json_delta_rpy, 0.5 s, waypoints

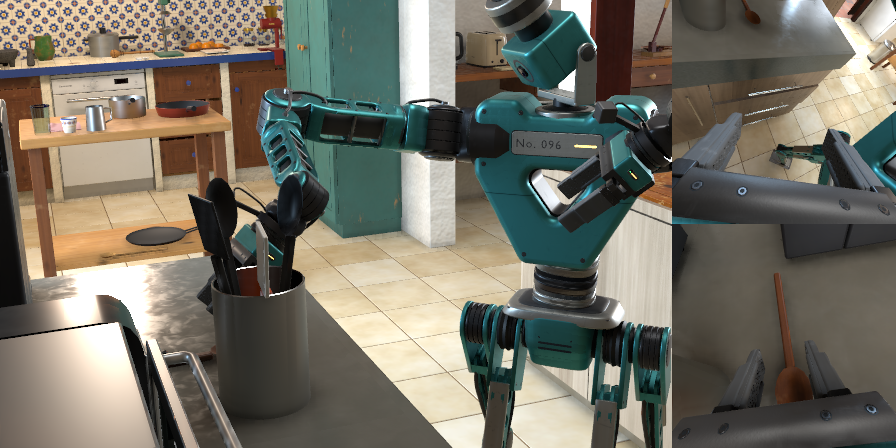R 594 -388 89, 54 -48 -69, -66 -75 0, 48. L 341 79 218, 4 -76 -65, -95 -24 22, 94. Camera 1663 365 575, -86 -44 -28, -44 90 -4

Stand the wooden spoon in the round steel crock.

{"right": {"position": {"x": 19.2, "y": -18.7, "z": -72.4}}, "left": {"position": {"x": -0.1, "y": 0.1, "z": 0.1}}}
